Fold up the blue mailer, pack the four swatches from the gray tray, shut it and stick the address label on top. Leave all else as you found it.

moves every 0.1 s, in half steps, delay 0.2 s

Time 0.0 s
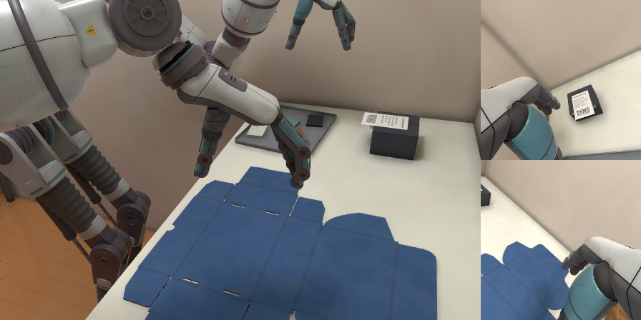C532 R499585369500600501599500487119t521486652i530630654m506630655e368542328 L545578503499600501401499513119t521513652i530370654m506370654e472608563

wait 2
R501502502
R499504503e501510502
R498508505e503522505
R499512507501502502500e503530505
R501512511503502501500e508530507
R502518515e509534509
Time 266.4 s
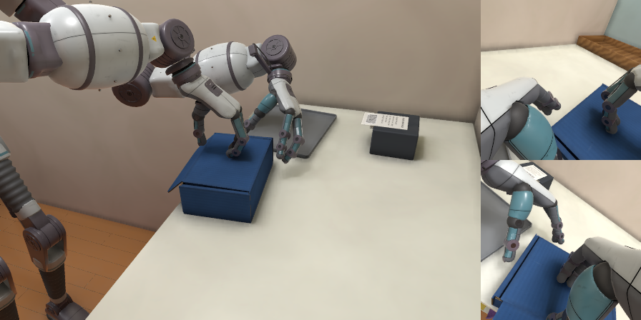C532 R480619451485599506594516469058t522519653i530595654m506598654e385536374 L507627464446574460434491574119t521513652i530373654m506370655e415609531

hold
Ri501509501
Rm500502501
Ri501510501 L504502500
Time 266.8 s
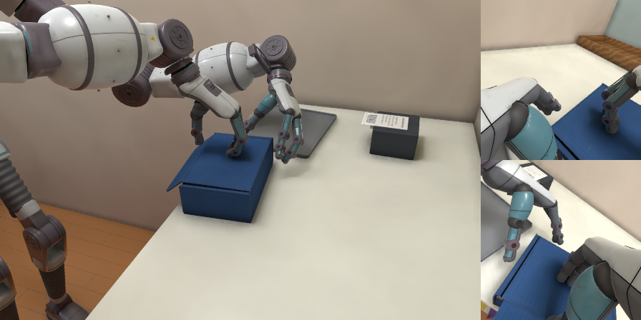C532 R480619451485599505594516469062t522516653i529597654m506600654e385536374 L507628464446574460434491574119t521513652i530375655m506370655e415609531

L506502499
Ri501510500
Ri501510500
Ri501510500
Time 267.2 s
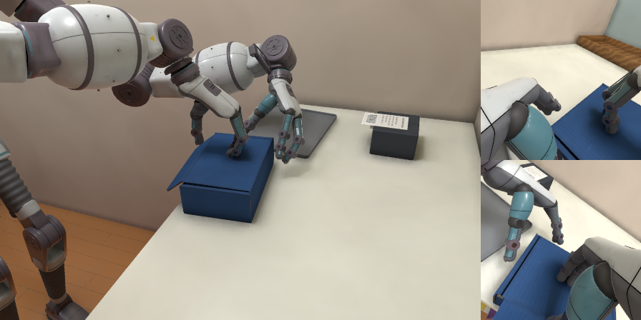C532 R480619452486599505594515469063t522516653i530598654m506601654e385536374 L508628464446574460434491574119t521513652i530375655m506370655e415609531

Ri501510501
R501508497 L501502502
R501492497500500504500 L498502505500498500500
R500470500498498501500m500499500 L495502507
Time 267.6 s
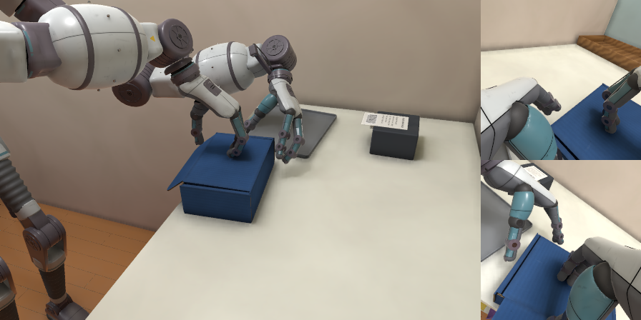C532 R480619452486599505594515469065t522516653i530600655m506602654e385536374 L508627464446574460434491574119t521513652i530375655m506370655e415609531

R497442504496494493500i499501500e498462488 L491500509498496501500
R494426506496492489500i499498500m500499500e495452482 L486498512498496501500
R493426504496494489500i499493500e495456482 L484500513500496500500
R491428505496496489500i500492500m500499500e493460483 L488500511500496500500
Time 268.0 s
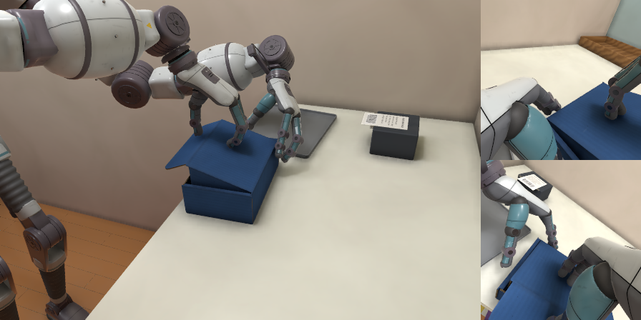C532 R480610452489599503595512472069t522516653i530608655m506601655e384532372 L507628466447574459432491573119t521513652i530375655m506370655e413611533

R489430504496498489500e493460483 L491504509
R486438503497500490500e491464484 L497500506500498500500
R482454505499500494500e493474488
R484470504e496482493
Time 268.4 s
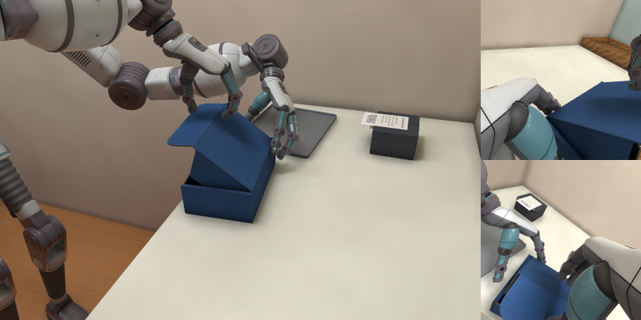C532 R478596452497600500597503474065t522516653i530601655m506600655e383523368 L504627468448574457430492571119t521513652i530375655m506370655e410613535

R492490502500500500500
hold
L500502500i500495499
hold
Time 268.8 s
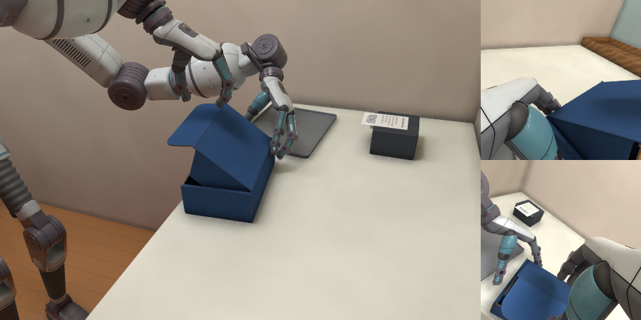C532 R476589453500600500597500474065t522516653i530600655m506600655e382519366 L504627468448574457430492571119t521513652i530375655m506370655e410614535

hold
Li500499500
L496500500
hold
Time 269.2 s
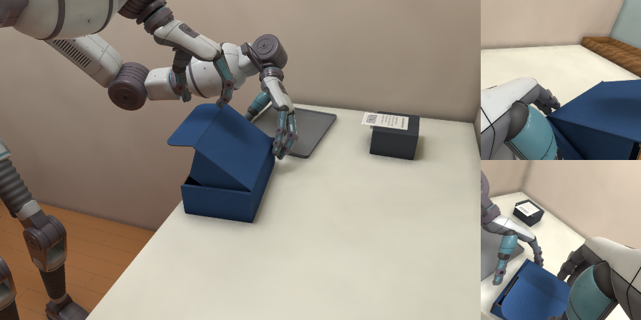C532 R476590453500600500597500474065t522516653i530600655m506600655e382519366 L504628468448574457430491571119t521513652i530370653m506370655e410614535

hold
hold
hold
hold
R500500500
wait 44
R498502501499500498500
R489510504498500492500
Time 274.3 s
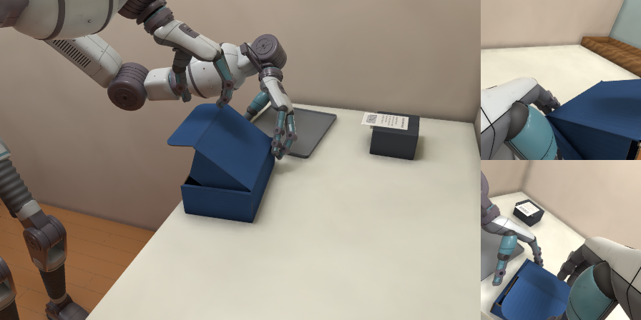C532 R476590453500600500597500474065t522516653i530600655m506600655e382519366 L504628468448574457430491571119t521513652i530370654m506370655e409614535

R478520505496500484500
R473530506495500478500
R473536506495500478500
R486532503497500486500e497518499
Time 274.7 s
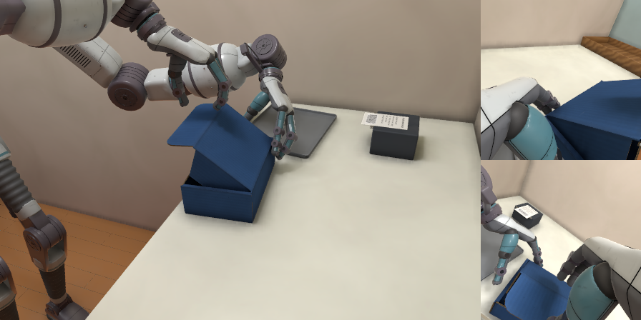C532 R473593454508600498596492474065t522516653i530600655m506600655e381520365 L504628468448574457430491571119t521513652i530370654m506370655e409614535

R500524500498502492500e502510504
R504516500495500487500e502510504
R498520501493500479500e501520502
R496512502493500472500e499520503 L500498500
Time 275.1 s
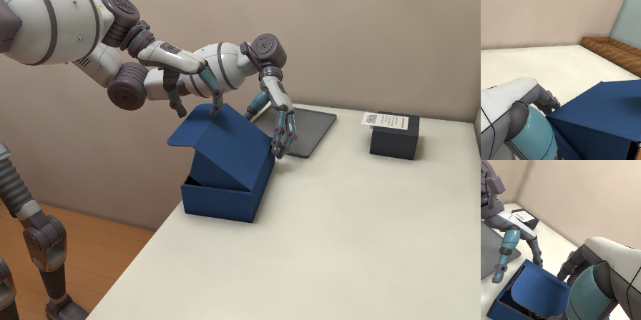C532 R471598454519598495595480474065t522516653i530600655m506600655e380524364 L504627468448574457430491571119t521513652i530370654m506370655e409614535

R494514501492500468500e500526504
R494514501491500466500e501530506
R495516503492500468500t500501501e503532510
R503516501493500474500e504526511
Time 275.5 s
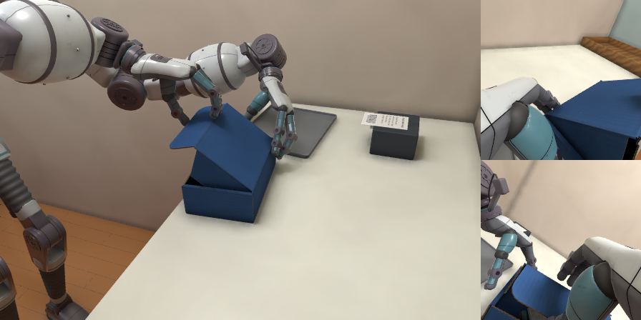C532 R471601454539591489588459476065t522515653i530600655m506600655e380528364 L503628468448574457430491571119t521513652i530370653m506370655e409614535

R508522498495500482500e504524511
R515524494t500501500i500500499
R519524494
R521522493t500502500
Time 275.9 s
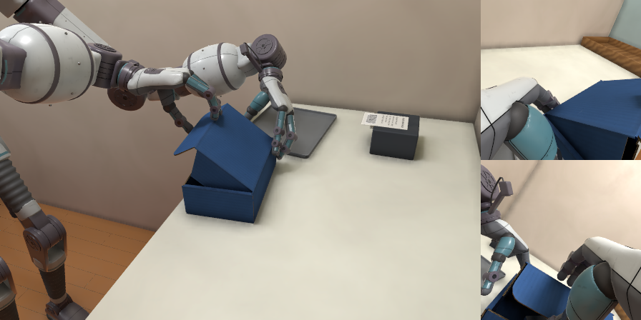C532 R472605454554583486580444478065t521515654i530600655m506600655e381534366 L504628468448574457430491571119t521513652i530369653m506370655e409614535

R522522495 Li501503501
R526518493t501505500e503506510
R526516493e505504509 Li501505502
R524512494t501507500e504504507
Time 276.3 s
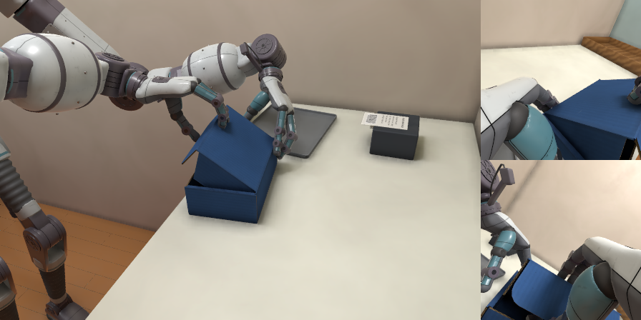C532 R477609453554583485580444478068t520512654i530601654m506601655e381537367 L504628468448574457429491570119t521513652i529367652m506370655e409614535

R516512496t502507499 Li502506503
R512504498t502508499 Li502507503
Rm500498499 Li502507503
Rt502507500i499499501
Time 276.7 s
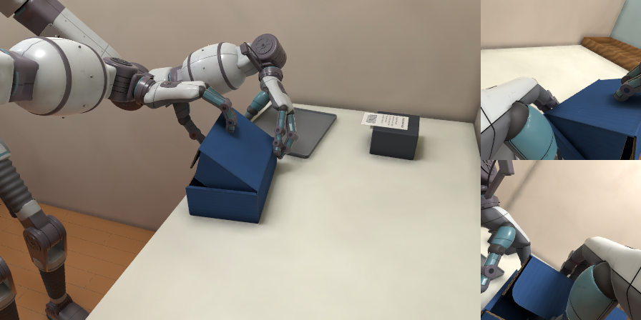C532 R481611452554583485580444479067t520514653i530601654m506601655e381538368 L504627468448574457429491570119t521513652i529369653m506370655e409614536

Rt503507500
Rt503507500i499498501
Rt503507500i500498500m500499501
hold
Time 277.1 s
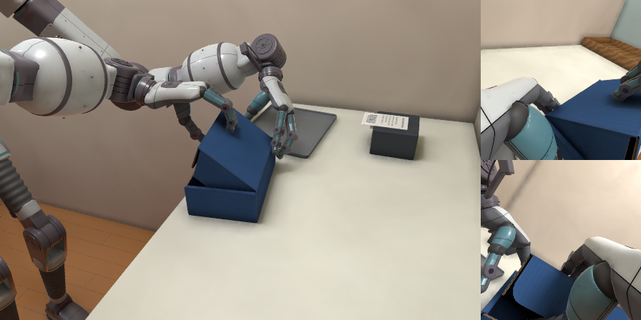C532 R481611452554583485580444479065t520515653i529600655m506600653e381538369 L504627468448574457429491570119t521513652i530372654m506370655e409614535

R506502499501500502500t503507500 L497502499500500500500i501502501
R512504500502498504500t503507500
R519506501504496511500 L496502500501498502500i501501501
R525506500505496522500t503507500 L497502499501496502500
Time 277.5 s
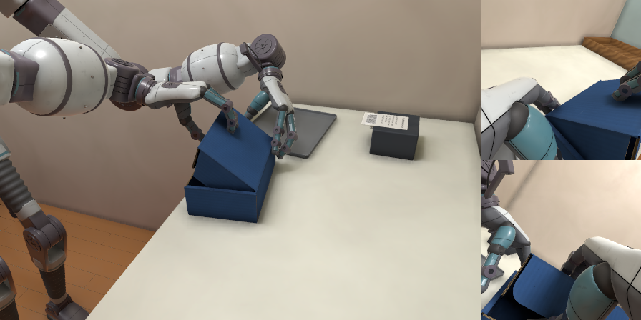C532 R481611452554583485580444479064t521515653i529600655m506600654e381538369 L504627468449574457429491570119t521513652i530372654m506370655e409614536

R527504499508496530500i501499499m499499501e507468505 L497502499500498500500
R523502501510498535500e509462509
R520502503510500538500e511466512 Li501502501
R520504503510500538500e513474516
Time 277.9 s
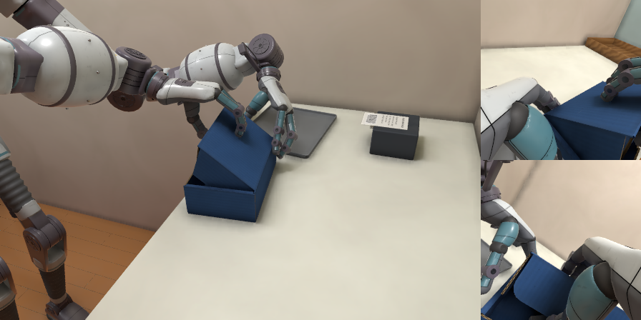C532 R485612452540591490589459479063t522517653i530600654m505600655e382535369 L504627469450574455427491568119t521513652i530371654m506370655e408615536

R512512505509500529500m501500500e510486515
R502516508505500518500 Li501502501
R490524508502500504500t500505500i500500501
R482528508498500492500i500501501 Li501502501
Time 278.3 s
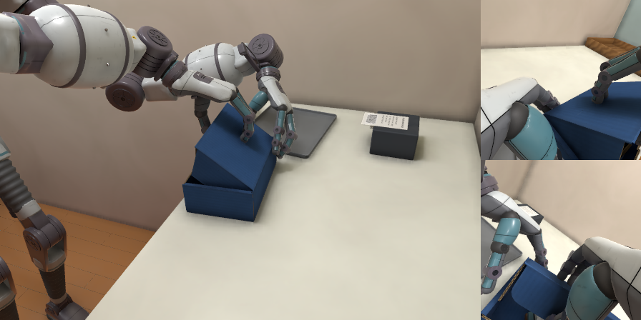C532 R487614452519598495595481477063t523516653i530599654m505601655e385529372 L503627469450574455427491568119t521513652i530371654m506370655e408615536

R480524509500498500500m501498500
R485516510506498519500t499505499m501496499 Li501500500
R490508510509500534500e509482511
R490508508511500540500t498506499m500493499 Li500499500
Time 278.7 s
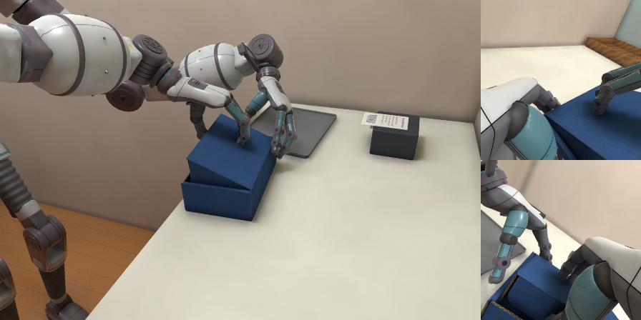C532 R484617454521598494595478478066t523516654i530600655m506604655e384532372 L503628469450574456427491568119t521513652i530372654m506370655e407615536

R490512503509500541500m500491499
R488520502509498541500t498510499m500489499 Li499499500
R489526504509498534500i500496500m500487499
R493524504507500521500t499505500i500496500m500495500
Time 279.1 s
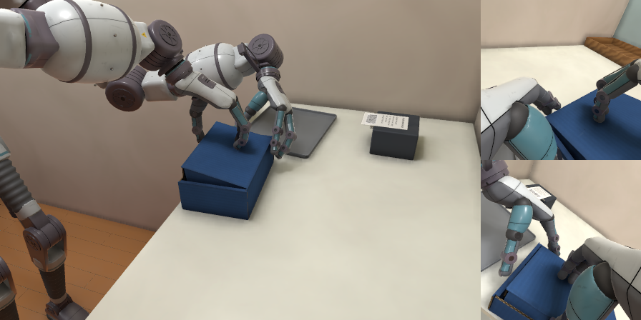C532 R482617455499600500597500476073t522511653i530603655m506607655e386529374 L503628469449574456427491568119t521513652i531372654m506370655e408615536

R496514500t500497500m500503500
R494514501499500507500t500495501m500505501
Rt501495501e504498507
Ri499502501
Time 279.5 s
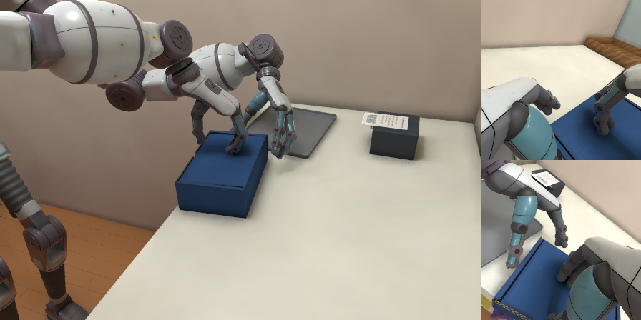C532 R480620456486599504596515477057t521520653i530597654m506597654e387531376 L503627468449574456427491568119t521513652i530370654m506370655e408615536

Ri499503501
Rm500502500
Ri500505500
hold
Ri500506500 L506502499
Ri500506501
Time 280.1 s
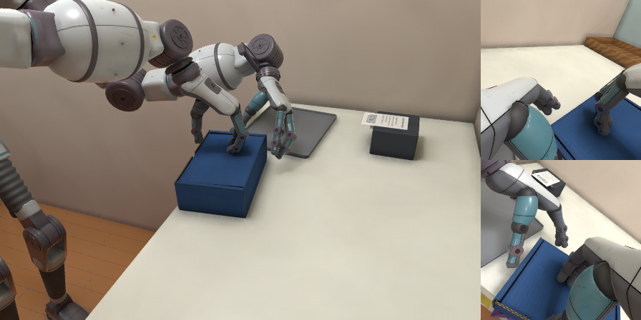C532 R480620456485599504596515477062t521516654i529597655m506600654e387530376 L503628469449574456427491568119t521513652i530370654m506370655e408615536

R497514499500500504500
Ri500507501m500501501
Ri501507501
Ri501508501
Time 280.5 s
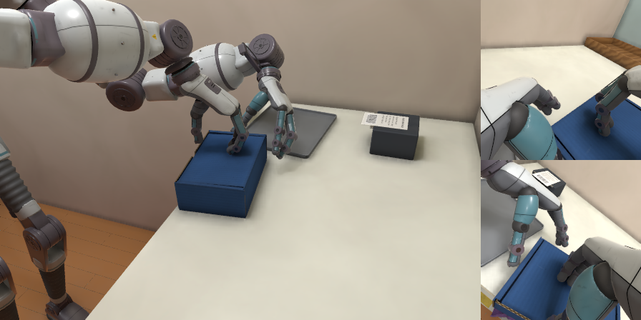C532 R479620456485599504596515477063t522516654i529597654m506600654e387530376 L503628468449574456427491568119t521513652i530370654m506370655e408615536

hold
hold
Ri501508500
Ri501509500m500499500
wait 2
Ri500508500
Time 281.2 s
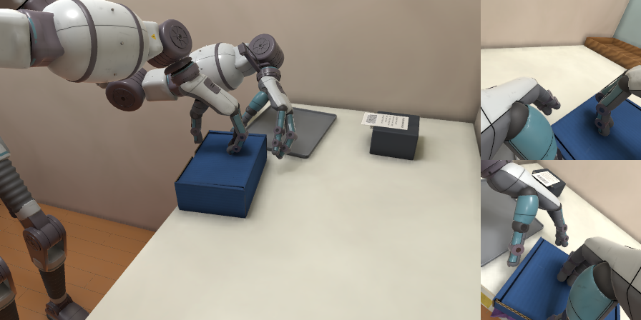C532 R479620456485599504596515477064t522516654i530599655m506601654e387530376 L503628468449574456427491568119t521513652i530370654m506370655e408615536

R499516498
hold
Ri500506501
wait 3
Ri500506500
hold
hold
Ri500505500
hold
hold
Ri499505501
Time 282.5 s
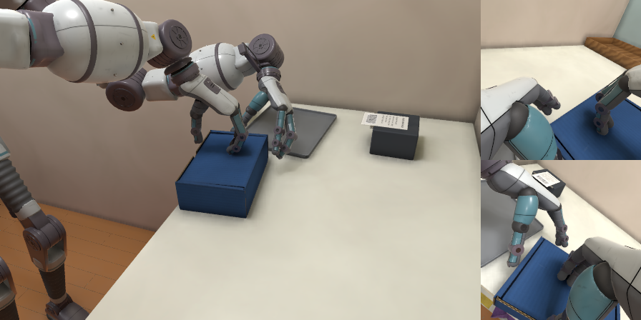C532 R479620456486599504596515478065t522516654i530601654m506600655e387530376 L503627468449574456427491568119t521513652i530370654m506370655e408615536

hold
R499514498 L506496503t500494501i500505501m500502499
R499512498 L523482512t500490501i500509501m500506499
R500510496i500504500 L535462526t500488501i500511501m500509500e532474500
R505510488498504505500 L535436542t500489500i500510500m500510500
R512510480498506505500 L531422552501498497500t500489500i500510500m500511500
R518510470500508504500 L533430548502492487500t500489500i500510500m500511500
